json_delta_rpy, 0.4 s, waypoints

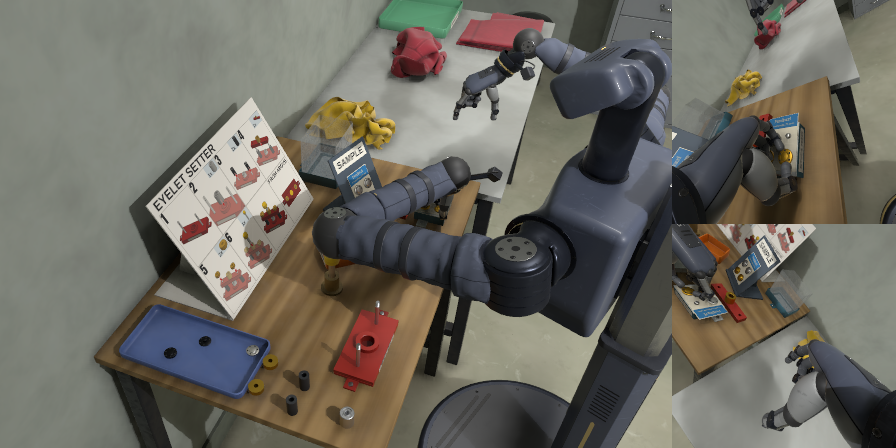R 490 -379 128, 0 0 -100, 75 66 0, 58, tips 15 -3 124, 15 96 125, 6 44 74, -10 41 66, -21 39 59. L 404 -103 23, 0 -1 -100, -75 66 -1, 10, tips 18 -30 106, 18 -64 108, 6 -46 63, -10 -43 56, -22 -41 51. Base. Camera -163 919 1004, 49 -56 -67, -75 -66 0

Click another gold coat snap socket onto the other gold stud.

{"right": {"position": {"x": 0.3, "y": -0.3, "z": -0.1}, "middle": {"middle_x": 0.0, "middle_y": 0.0, "middle_z": 0.1}, "ring": {"ring_x": 0.0, "ring_y": 0.0, "ring_z": 0.1}, "little": {"little_x": -0.6, "little_y": 0.1, "little_z": -0.5}}, "left": {"position": {"x": -0.5, "y": 0.4, "z": 9.2}, "rotation": {"roll": 0.1, "pitch": 0.1, "yaw": 0.0}, "grip": 0.15, "thumb": {"thumb_x": -1.1, "thumb_y": 4.0, "thumb_z": 0.6}, "index": {"index_x": -1.2, "index_y": -3.7, "index_z": 0.2}, "middle": {"middle_x": 0.0, "middle_y": 0.8, "middle_z": 0.7}, "ring": {"ring_x": -0.3, "ring_y": 0.5, "ring_z": 0.3}, "little": {"little_x": 0.4, "little_y": 0.0, "little_z": 0.1}}}
